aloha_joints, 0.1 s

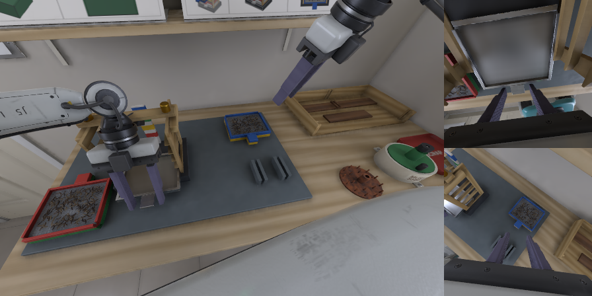R joints 105 71 -71 117 -79 100 28, 422 -299 248, 32 12 -94, 36 -93 0, 46. L joints 100 27 -105 98 -61 91 -121, 348 112 63, -42 6 -91, -14 -99 0, 62. Torso joints 366. Base. Camera 143 -26 451, 61 -22 -76, -33 -94 0
[1.751, 0.472, -1.840, 1.709, -1.057, 1.585, -2.113, 0.49, 1.838, 1.237, -1.235, 2.040, -1.372, 1.739, 0.485, 0.36, 0.366, 0.000, 0.000, 0.000]

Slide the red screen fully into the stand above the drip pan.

[1.763, 0.482, -1.839, 1.737, -1.081, 1.565, -2.097, 0.49, 1.838, 1.238, -1.234, 2.041, -1.372, 1.739, 0.485, 0.36, 0.366, 0.000, 0.000, 0.000]
